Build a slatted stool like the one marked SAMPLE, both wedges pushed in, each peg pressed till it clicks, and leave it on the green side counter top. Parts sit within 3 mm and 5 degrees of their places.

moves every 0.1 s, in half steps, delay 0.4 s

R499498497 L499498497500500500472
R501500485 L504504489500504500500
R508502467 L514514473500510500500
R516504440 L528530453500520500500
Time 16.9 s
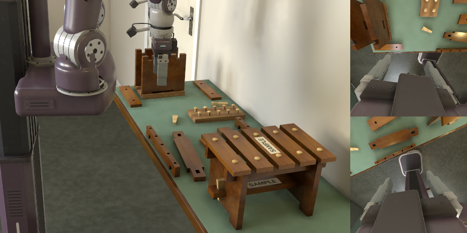C525 R495635596500600499512499401094e464523564 L487637715501600500513500401094e458532674

R524504413 L542546432500528500500
R529506393 L552556417500534500500
R532506384501500498500 L557560410500538500500
R535508378 L559562409500540500500
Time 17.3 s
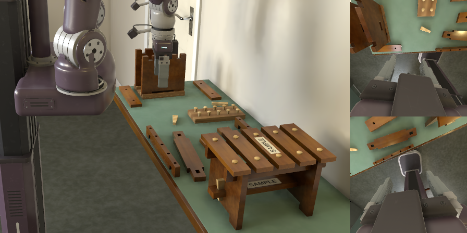C525 R496635592500600500513500401094e465523563 L490640712501600500508500400066e460532673

R534508380 L558564406499540497500
R530506390 L558564406499540497500
R525504405 L559564409499540497500
R519504426 L560564407499540497500
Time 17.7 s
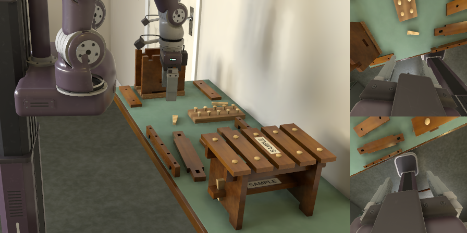C525 R502637569500600502513502401094e466522553 L501653694499600500482500402066e470537670

R513502449 L560566407499540497500
R507500470 L559566409499540497500
L562566408499540497500
L562564408499540497500
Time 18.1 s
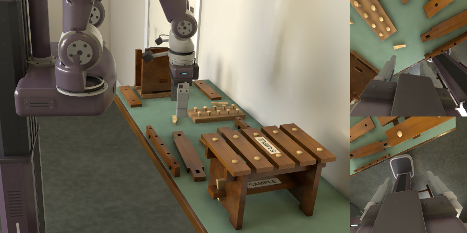C525 R508638547500600502512502401094e470522544 L514667675499600500454500411066e485546662

L559564409499540497500
L559564409498540499500
L561564410498540499500
L556558418497536497500
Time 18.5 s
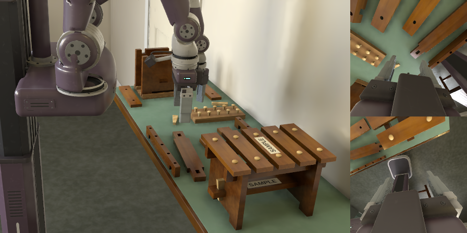C525 R510639542500600501513501401094e471523542 L528682655499600501430500429066e498559650

L547550430497530497500
R496498499 L535538447499524497500
L525526462499516497500
L515514478499510497500
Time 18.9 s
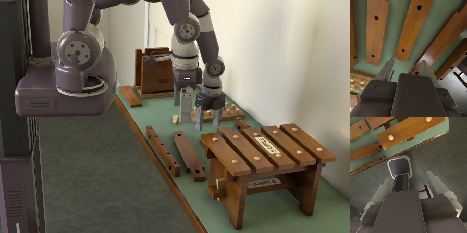C525 R510639542500600500512500401094e471523542 L540696635498600501412499452066e506575637

L505504491499504497500
hold
L499498502
hold
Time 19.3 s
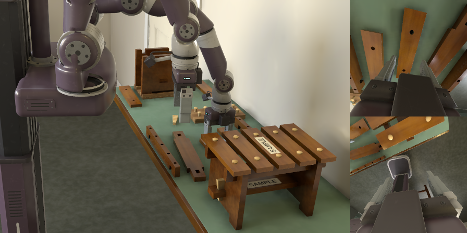C525 R509639542500600500513500401094e471523542 L547703625499600500406499466066e509587629

hold
hold
R497498501 L497496501
hold
hold
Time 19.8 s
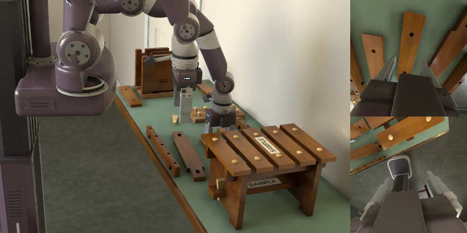C525 R509639542500600500512500401094e471523542 L548704624500600500406500467066e509589628

R497498501
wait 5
L500512500
L504528500500498500500
R497498501 L504534500
L500534500
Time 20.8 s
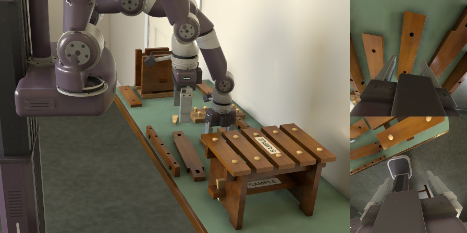C525 R509639542500600500512500401094e471523542 L548703624500600500406500467066e509588628

L500526500
L498520499
L498510499
L497502501
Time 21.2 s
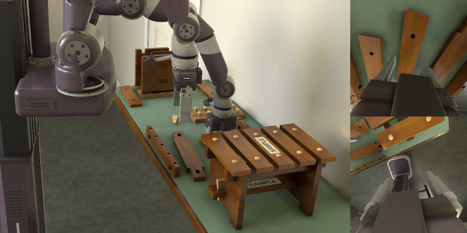C525 R509639542500600500512500401094e471523542 L548709624499600500406499466066e509594628

hold
L497498501500500500460
L498498499500500500460
L498498499500500500460
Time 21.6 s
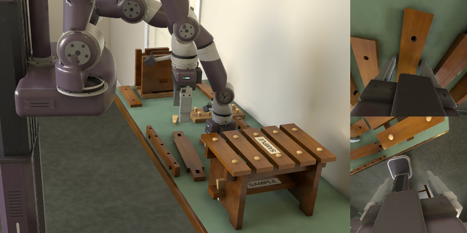C525 R509639542500600500512500401094e471522542 L549713624500600500406500466066e509599628

L497498501500500500490
L499496502500500500490
L499486502500500500490
L498474499
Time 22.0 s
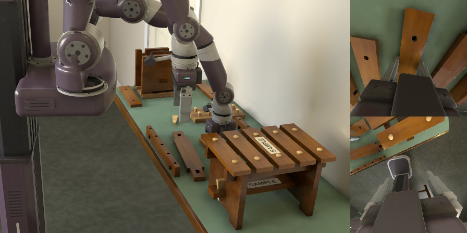C525 R509639542500600500512500401094e471522542 L548713624500600500406500466049e509599628

L498464499
L498460499
L497464501500500500500
L497472501
hold
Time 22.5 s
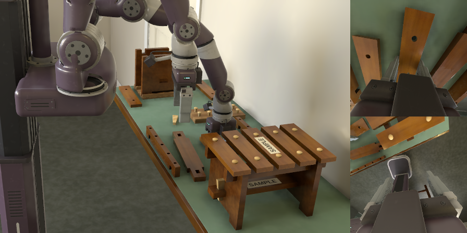C525 R509639542500600500512500401094e471522542 L549711624500600500406500466049e509596628

L498494499
hold
hold
L487496517500502500500
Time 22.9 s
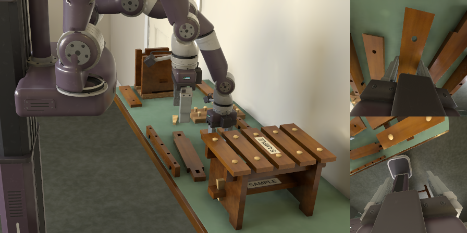C525 R509639542500600500512500401094e471522542 L548704624500600500406500466049e509589628

L472496534500506500500
L455496558500512500500
L442494576500516500500
L430494589500518500500
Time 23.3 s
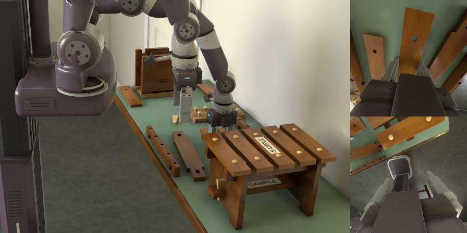C525 R509639542500600500512500401094e471522542 L548703624500600500406500467049e509589628

L426494596500518500500
L423494597500518500500
L423494597501520503500
L425494598501520503500
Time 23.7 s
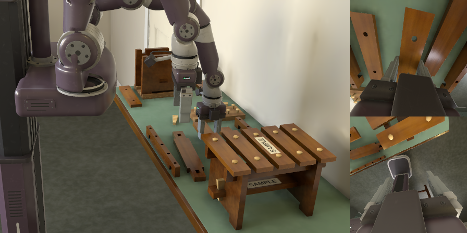C525 R509639542500600500512500401094e471522542 L539703638500600500403500476049e508584636

L425494598500520500500
L425494598500520500500
L425494598502518501500
L426494596502518501500
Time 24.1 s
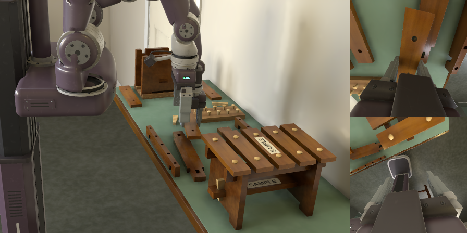C525 R509639542500600500512500401094e471522542 L523702659500600499400500490049e504578652

L429494593502518501500
L438494581502516501500
L447496568502514501500
L462496550502510501500
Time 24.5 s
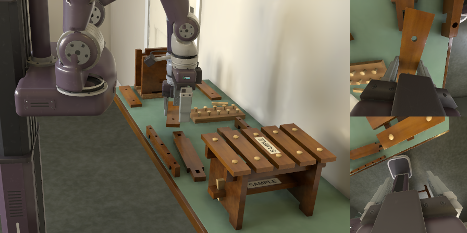C525 R509638542500600500512500401094e471523542 L507701681500600500400500504049e495576671

L475496533502506501500
L487496517
hold
hold
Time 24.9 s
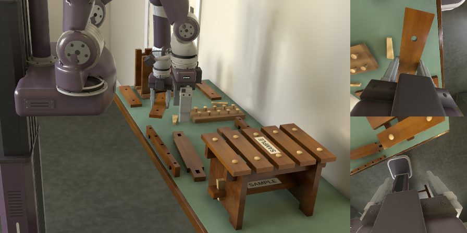C525 R509638542500600500512500401094e471523542 L495701697500600500401500516049e484575685

hold
hold
hold
L499498497
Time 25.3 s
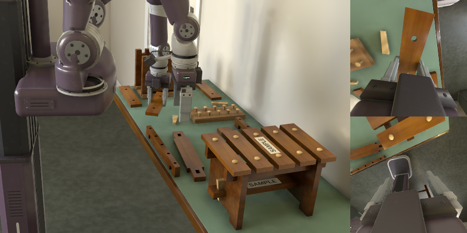C525 R509639542500600500512500401094e471523542 L492701701500600501402500517049e481575688

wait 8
L499516497
L499536497
L498540499
L498532499
L496518499
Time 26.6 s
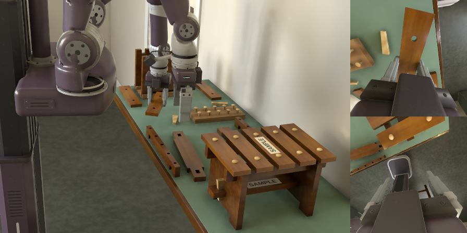C525 R509638542500600500512500401094e471523542 L492701701500600501402500518049e481576688

hold
hold
hold
L501498498500502500500
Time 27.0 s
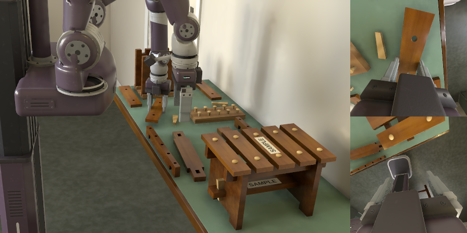C525 R509638542500600500512500401094e471523542 L493709701500600501402499518049e482583689

L501502498
L499506497
L498506499
L498506499
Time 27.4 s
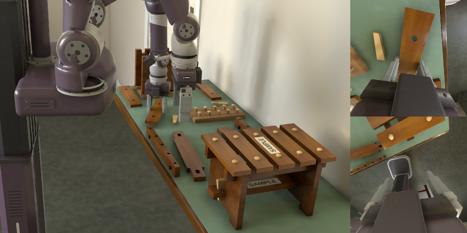C525 R509638542500600500512500401094e471523542 L492710701500600501402500517049e482584689

L499506497
L499506497
L500506500
L498508499
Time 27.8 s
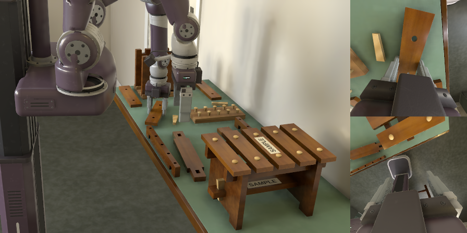C525 R509638542500600500512500401094e471523542 L492711701500600501402500518049e483586689

L499508497
L498498499
hold
hold
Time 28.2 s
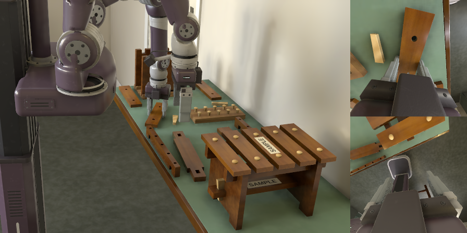C525 R509638542500600500512500401094e471523542 L493713701500600501402500518049e483587690

L499496497
hold
hold
L498498499500500500511
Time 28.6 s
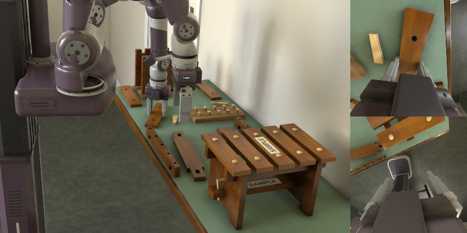C525 R509639542500600500512500401094e471523542 L492714701500600501402500518049e483588690

hold
L499498497
hold
hold
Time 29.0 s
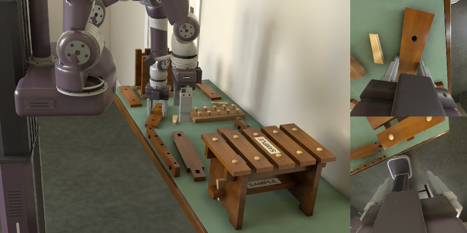C525 R509638542500600500512500401094e471523542 L493714701500600501402500518049e483588690

L498488499
L498470499
L498456499
L498446499
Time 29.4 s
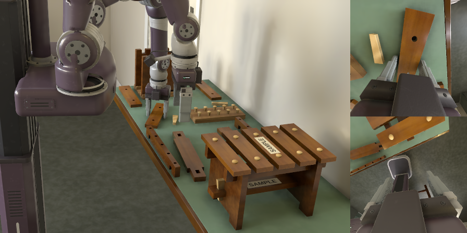C525 R509638542500600500512500401094e471523542 L493714700500600501402500518060e483588690

L499430497
L499412497498500499500
L499404497
L500408500
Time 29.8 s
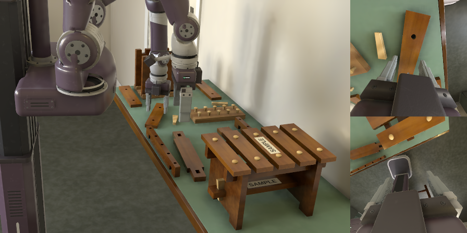C525 R509638542500600500512500401094e471523542 L492707701500600501402500518060e482583689

L498424499
L498446499
L500468500
L500486500502500501500
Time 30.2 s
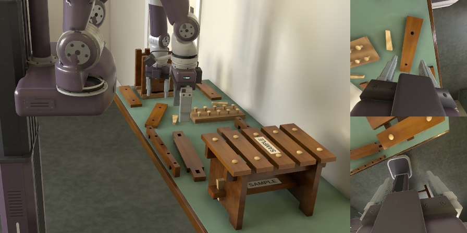C525 R509639542500600500512500401094e471523542 L492689700501600501402501518060e479567686

L499496497
hold
hold
B504502504
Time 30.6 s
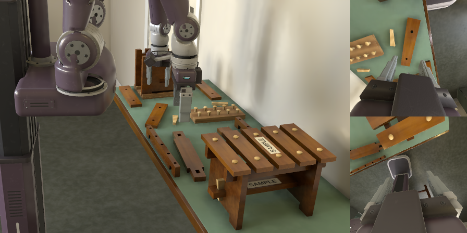C525 R509639542500600500512500401094e471523542 L493679701501600501402500518060e476556683

B515507513
B529515525
B540521536
B547525542
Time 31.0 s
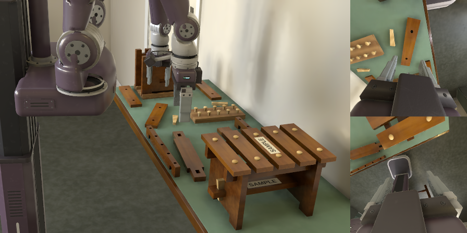C525 R509638542500600500513500401094e471523542 L493679701500600501402500518060e476556682

B550526544
B547525542
B539521536
B527514525
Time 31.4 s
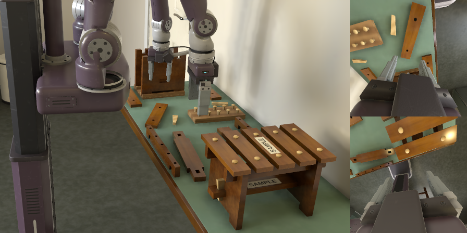C525 R525638558500600501521501402094e484523552 L495678714500600502401500510060e480556693

B513507512
hold
hold
hold
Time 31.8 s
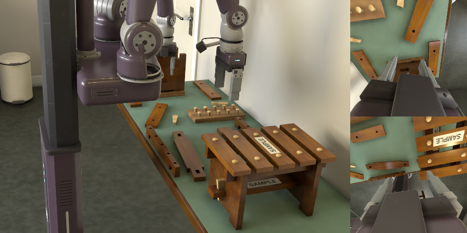C525 R545639584500600500532500405094e505522573 L497679735500600501400500499060e484556712

hold
hold
hold
hold
